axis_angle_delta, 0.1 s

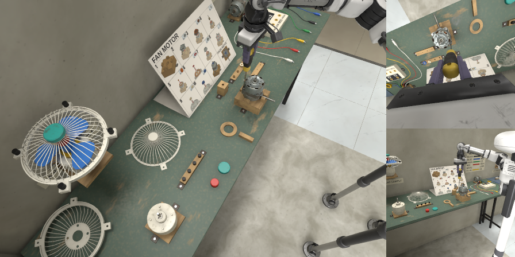R 779 -30 275, 1 -1 -100, 9 100 -1, 31. Base. Camera 563 596 913, 31 -39 -87, -84 -53 -6

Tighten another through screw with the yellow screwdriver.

position: 0.0 0.1 -0.4; rotation: -0.01 0.02 1.00 25.3; gripper: 2.1
base: 0.0 0.0 0.0
